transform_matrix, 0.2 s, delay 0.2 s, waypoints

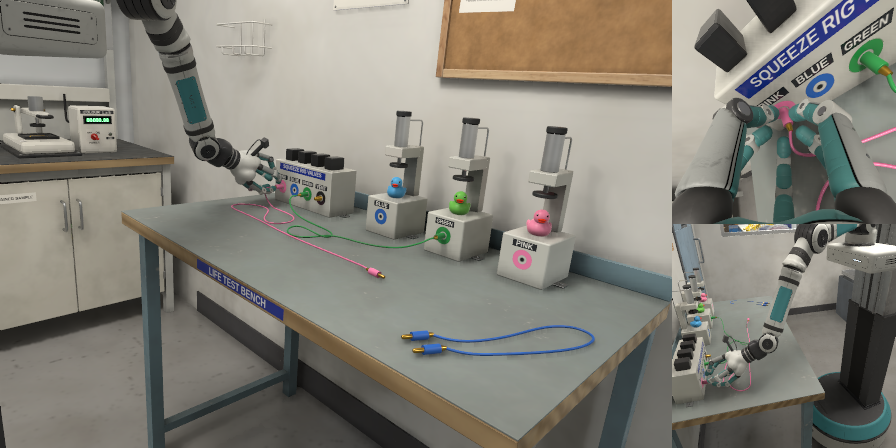R 824 186 70, 87 -16 -46, -46 8 -89, 30, tips 0 -23 147, 22 -7 147, 13 19 146, -14 19 146, -22 -7 146. Base. Camera -247 -849 358, 78 57 -27, 60 -79 7
matrix: -0.183 -0.457 0.870 0.824 -0.983 0.080 -0.165 0.186 0.006 -0.886 -0.464 0.070; gripper: 0.030; thumb: 0.000 -0.023 0.147; index: 0.022 -0.007 0.147; middle: 0.013 0.019 0.146; ring: -0.014 0.019 0.146; little: -0.022 -0.007 0.146
base: 0.000 0.000 0.000

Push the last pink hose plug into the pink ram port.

matrix: -0.182 -0.538 0.823 0.806 -0.983 0.095 -0.156 0.189 0.006 -0.838 -0.546 0.087; middle: 0.014 0.019 0.146; ring: -0.013 0.019 0.147
